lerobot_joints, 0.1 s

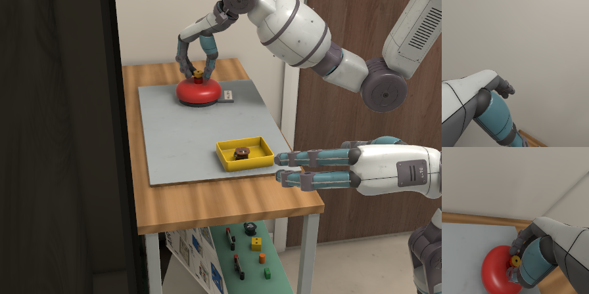R joints 25 8 18 112 -14 -95 23, 612 -473 88, -1 0 -100, 68 -73 -1, 27, tips 22 34 153, 34 81 154, 9 82 154. L joints 9 24 11 121 63 -47 40, 627 241 242, 38 -86 -33, -92 -35 -16, 119, tips 21 13 152, 30 -130 154, 6 -130 154. Torso joints 553. Base. Camera 992 884 684, -27 -82 -51, -95 31 0
{"right_j1.pos": 24.8, "right_j2.pos": 8.5, "right_j3.pos": 18.0, "right_j4.pos": 111.8, "right_j5.pos": -13.7, "right_j6.pos": -95.4, "right_j7.pos": 23.0, "right_grip.pos": 23, "right_thumb_x.pos": 21.6, "right_thumb_y.pos": 34.2, "right_thumb_z.pos": 152.9, "right_index_x.pos": 34.2, "right_index_y.pos": 81.5, "right_index_z.pos": 154.3, "right_middle_x.pos": 8.9, "right_middle_y.pos": 81.6, "right_middle_z.pos": 153.9, "left_j1.pos": 8.8, "left_j2.pos": 23.5, "left_j3.pos": 10.8, "left_j4.pos": 120.9, "left_j5.pos": 62.8, "left_j6.pos": -47.2, "left_j7.pos": 40.4, "left_grip.pos": 100, "left_thumb_x.pos": 21.4, "left_thumb_y.pos": 13.5, "left_thumb_z.pos": 151.9, "left_index_x.pos": 29.9, "left_index_y.pos": -129.6, "left_index_z.pos": 153.6, "left_middle_x.pos": 5.8, "left_middle_y.pos": -130.1, "left_middle_z.pos": 154.5, "t1.pos": 553.2, "forward.pos": 0.0, "left.pos": 0.0, "turn_left.pos": 0.0}

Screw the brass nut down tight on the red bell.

{"right_j1.pos": 21.5, "right_j2.pos": 15.2, "right_j3.pos": 20.6, "right_j4.pos": 111.9, "right_j5.pos": 11.0, "right_j6.pos": -90.0, "right_j7.pos": 3.0, "right_grip.pos": 23, "right_thumb_x.pos": 21.6, "right_thumb_y.pos": 33.9, "right_thumb_z.pos": 153.0, "right_index_x.pos": 34.0, "right_index_y.pos": 81.1, "right_index_z.pos": 154.3, "right_middle_x.pos": 8.8, "right_middle_y.pos": 81.2, "right_middle_z.pos": 153.8, "left_j1.pos": 8.9, "left_j2.pos": 23.5, "left_j3.pos": 10.8, "left_j4.pos": 120.9, "left_j5.pos": 62.7, "left_j6.pos": -47.2, "left_j7.pos": 40.5, "left_grip.pos": 100, "left_thumb_x.pos": 21.3, "left_thumb_y.pos": 13.5, "left_thumb_z.pos": 151.9, "left_index_x.pos": 29.9, "left_index_y.pos": -129.5, "left_index_z.pos": 153.6, "left_middle_x.pos": 5.8, "left_middle_y.pos": -130.0, "left_middle_z.pos": 154.5, "t1.pos": 553.0, "forward.pos": -0.1, "left.pos": -0.1, "turn_left.pos": 0.0}
